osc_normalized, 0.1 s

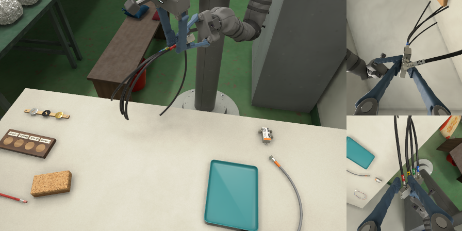R 653 -85 335, -11 8 -99, -65 -76 1, 21. L 606 -70 314, 88 -42 23, 43 46 -78, 16. Camera 1228 13 753, -61 -13 -78, -16 99 -4

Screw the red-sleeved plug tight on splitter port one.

[0.000, 0.000, 0.000, 0.000, 0.000, 0.000, 0.66, 0.000, 0.000, 0.000, 0.000, 0.000, 0.000, 1.00]
